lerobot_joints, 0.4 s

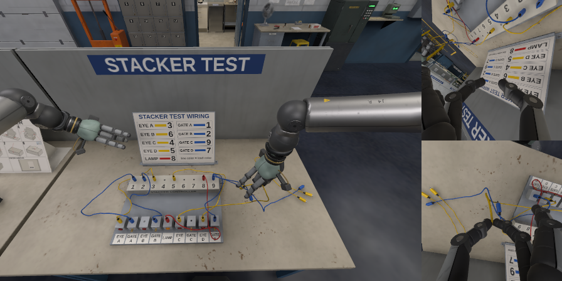R joints 107 41 -116 119 -71 5 55, 454 -192 244, -1 1 -100, -35 94 2, 0, tips 0 -8 146, 23 78 145, 0 9 147, -23 88 141. L joints 79 63 -78 69 -69 40 -22, 615 364 314, 22 -73 -65, 61 62 -49, 23, tips 0 21 145, 23 -102 129, 0 -19 147, -23 -99 133. Torso joints 921. Base. Head 0 45. Camera 138 1 790, 70 0 -71, 0 -100 0
{"right_j1.pos": 106.8, "right_j2.pos": 41.3, "right_j3.pos": -115.8, "right_j4.pos": 118.8, "right_j5.pos": -70.6, "right_j6.pos": 4.7, "right_j7.pos": 55.1, "right_grip.pos": 0, "right_thumb_x.pos": 0.0, "right_thumb_y.pos": -8.2, "right_thumb_z.pos": 146.0, "right_index_x.pos": 23.0, "right_index_y.pos": 77.7, "right_index_z.pos": 145.2, "right_middle_x.pos": 0.0, "right_middle_y.pos": 9.4, "right_middle_z.pos": 147.3, "right_ring_x.pos": -23.0, "right_ring_y.pos": 88.2, "right_ring_z.pos": 140.6, "left_j1.pos": 78.6, "left_j2.pos": 63.5, "left_j3.pos": -78.2, "left_j4.pos": 68.5, "left_j5.pos": -68.6, "left_j6.pos": 39.9, "left_j7.pos": -21.8, "left_grip.pos": 18, "left_thumb_x.pos": 0.0, "left_thumb_y.pos": 21.1, "left_thumb_z.pos": 144.8, "left_index_x.pos": 23.0, "left_index_y.pos": -102.4, "left_index_z.pos": 129.1, "left_middle_x.pos": 0.0, "left_middle_y.pos": -19.4, "left_middle_z.pos": 146.6, "left_ring_x.pos": -23.0, "left_ring_y.pos": -98.6, "left_ring_z.pos": 132.7, "t1.pos": 920.9, "forward.pos": 0.0, "left.pos": 0.0, "turn_left.pos": 0.0, "pan.pos": 0.0, "tilt.pos": 45.0}

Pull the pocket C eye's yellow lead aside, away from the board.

{"right_j1.pos": 106.5, "right_j2.pos": 42.0, "right_j3.pos": -116.6, "right_j4.pos": 116.2, "right_j5.pos": -70.1, "right_j6.pos": 4.8, "right_j7.pos": 68.9, "right_grip.pos": 0, "right_thumb_x.pos": 0.0, "right_thumb_y.pos": 16.1, "right_thumb_z.pos": 132.3, "right_index_x.pos": 23.0, "right_index_y.pos": 78.0, "right_index_z.pos": 144.8, "right_middle_x.pos": 0.0, "right_middle_y.pos": -24.4, "right_middle_z.pos": 126.6, "right_ring_x.pos": -23.0, "right_ring_y.pos": 88.4, "right_ring_z.pos": 140.7, "left_j1.pos": 78.8, "left_j2.pos": 63.5, "left_j3.pos": -78.2, "left_j4.pos": 68.6, "left_j5.pos": -68.7, "left_j6.pos": 39.9, "left_j7.pos": -21.8, "left_grip.pos": 18, "left_thumb_x.pos": 0.0, "left_thumb_y.pos": 21.0, "left_thumb_z.pos": 144.7, "left_index_x.pos": 23.0, "left_index_y.pos": -102.2, "left_index_z.pos": 129.4, "left_middle_x.pos": 0.0, "left_middle_y.pos": -19.5, "left_middle_z.pos": 146.6, "left_ring_x.pos": -23.0, "left_ring_y.pos": -102.0, "left_ring_z.pos": 129.3, "t1.pos": 919.4, "forward.pos": 0.1, "left.pos": 0.1, "turn_left.pos": 0.0, "pan.pos": 0.0, "tilt.pos": 45.1}
